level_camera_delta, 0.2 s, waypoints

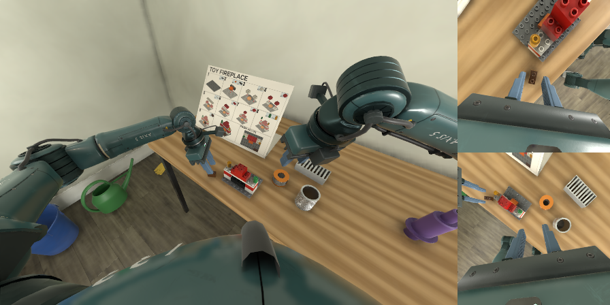R 156 280 256, -7 94 33, 98 0 21, 35. L -66 447 373, 31 95 -4, -13 0 -99, 34. Base. Camera 502, 0 71 71, 100 0 0

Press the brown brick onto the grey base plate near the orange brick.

R500500500500500500500 L500505500 B500500500
